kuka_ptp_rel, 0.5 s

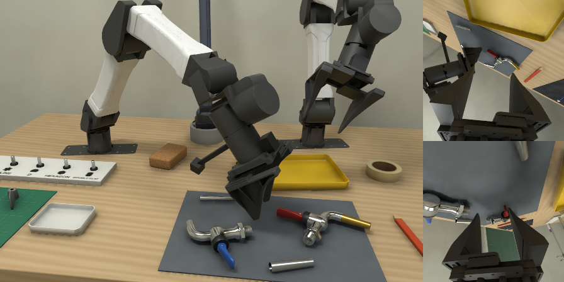R joints 42 38 77 33 77 -15, 435 69 38, 25 52 -82, -87 48 4, 60. L joints 2 -19 116 53 65 0, 319 219 160, 44 -43 -79, 24 90 -36, 75. Camera 1008 -64 404, -92 7 -38, 8 100 0

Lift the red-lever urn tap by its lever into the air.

R: PTP_REL {A1 0.87, A2 0.24, A3 -0.22, A4 -1.72, A5 0.51, A6 0.20}
R: GRIP(51.2)
